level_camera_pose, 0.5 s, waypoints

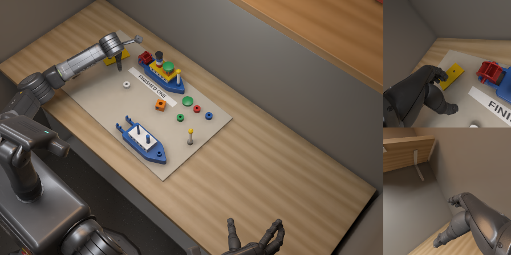R 183 1000 356, 29 33 90, 92 -34 -17, 96, tips 15 -12 123, 21 106 124, 4 106 125, -13 107 122, -28 104 102. L -255 1339 1152, 4 100 -1, 34 -3 -94, 74, tips 14 -2 124, 21 -91 126, 4 -92 125, -13 -92 121, -27 -92 108. Base. Camera 1405, 3 85 53, 100 -3 0
R546750339529533590592466483096t500500500i500500500m500500500r500500500l500500500 L436835538504600499534497406074t500500500i500500500m500500500r500500500l500500500 B500500500

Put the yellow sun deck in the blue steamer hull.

L431841554499600501553502415074i500499500l500498500
